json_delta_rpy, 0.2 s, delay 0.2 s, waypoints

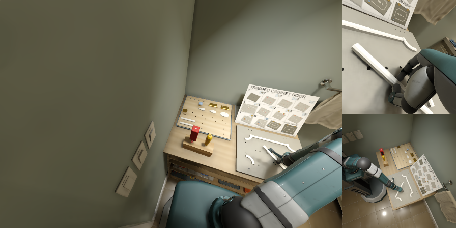R 458 -366 27, 3 3 -100, 68 -74 0, 3, tips 18 33 107, 18 57 108, 7 45 63. Base. Camera 13 194 837, 60 18 -78, 28 -96 0

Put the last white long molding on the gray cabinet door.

{"arm": {"position": {"x": -4.4, "y": 5.5, "z": -0.1}, "rotation": {"roll": -2.1, "pitch": 2.1, "yaw": 4.0}, "grip": 0.01, "thumb": {"thumb_x": -0.7, "thumb_y": 4.3, "thumb_z": -2.4}, "index": {"index_x": 1.5, "index_y": -6.1, "index_z": -3.2}, "middle": {"middle_x": 0.0, "middle_y": 0.0, "middle_z": -0.1}}}
